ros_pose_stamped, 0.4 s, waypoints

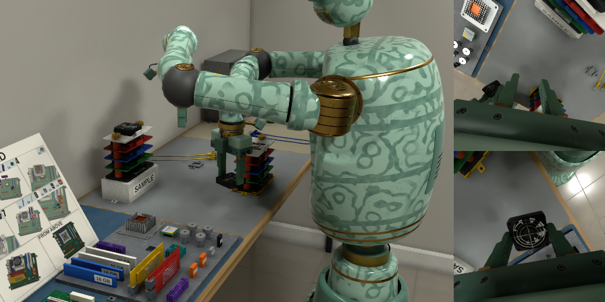R 354 100 118, 0 1 -100, -90 44 1, 59. L 511 64 243, -1 0 -100, 37 -93 0, 36. Base. Camera -159 1404 698, 35 -87 -34, -93 -38 1
right_pose: {position: {x: 0.3536, y: 0.0996, z: 0.1175}, orientation: {x: -0.531, y: 0.847, z: 0.006, w: 0.002}}
right_gripper: {position: 0.0588}
left_pose: {position: {x: 0.5106, y: 0.0636, z: 0.2426}, orientation: {x: 0.982, y: 0.187, z: -0.003, w: 0.001}}
left_gripper: {position: 0.0361}
base: {forward: 0.0000, left: 0.0000, turn_left: 0.000}

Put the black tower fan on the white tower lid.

right_pose: {position: {x: 0.3628, y: -0.0510, z: 0.1779}, orientation: {x: -0.651, y: 0.759, z: 0.006, w: -0.003}}
right_gripper: {position: 0.0475}
left_pose: {position: {x: 0.5105, y: 0.0634, z: 0.2427}, orientation: {x: 0.982, y: 0.187, z: -0.003, w: 0.001}}
